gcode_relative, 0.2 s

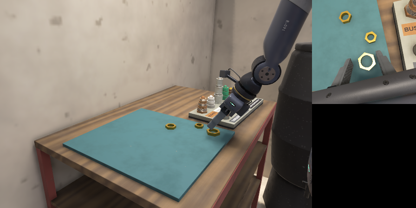R 445 -37 874, 56 6 -82, 10 -99 -1, 54. Base. Camera 204 628 1168, 55 -77 -32, -81 -59 0

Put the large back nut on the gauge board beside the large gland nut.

G91 G1 X-0.4 Y-0.9 Z-10.9
